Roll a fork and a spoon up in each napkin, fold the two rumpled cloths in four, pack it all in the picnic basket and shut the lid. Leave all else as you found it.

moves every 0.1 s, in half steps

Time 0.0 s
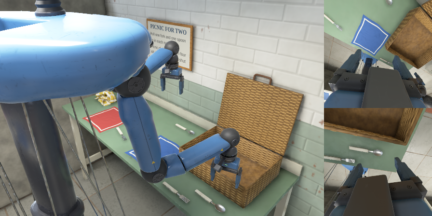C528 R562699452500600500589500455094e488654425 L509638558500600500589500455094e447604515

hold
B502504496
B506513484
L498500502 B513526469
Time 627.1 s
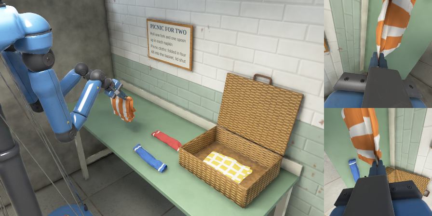C528 R444655577547574547552433553005e386656490 L416655607550574544444567451007e322655564

B511455500
B512451500
B514447500
B515442500
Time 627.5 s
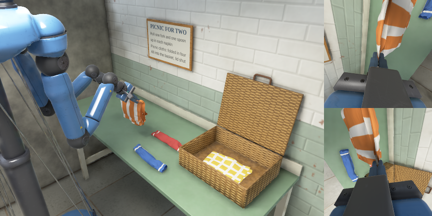C528 R463655565547574547552433553005e405656478 L435655595550574544444567451007e341655552

B515439500
B516436501
B516435501
B517433500
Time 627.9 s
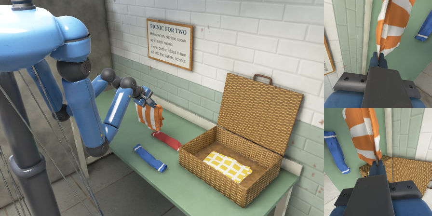C528 R485655552547574548552433553005e430656463 L456655581550574544444567451007e366655537

B517432500
B517431500
B517431500
B517432500
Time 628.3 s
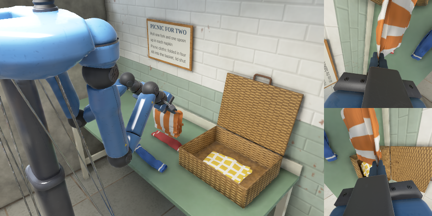C528 R511655535547574547552433553005e457656446 L483655564550574544444567451007e393655520

B516433500
B516435500
B516437500
B515440500
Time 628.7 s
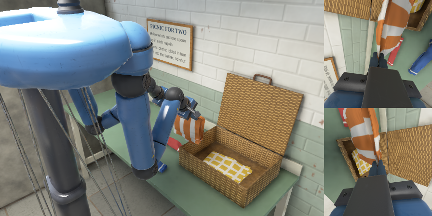C528 R538655518547574548552433553005e482656430 L509655548550574544444567451007e418655503

B514443501
B513447501
B512452500
B511456499
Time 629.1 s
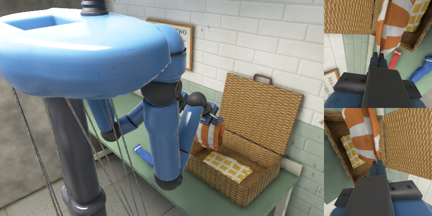C528 R562655503547574548552433553005e503656416 L533655532550575545444567451007e439655490

B510461500
B509466500
B507472500
B505477500
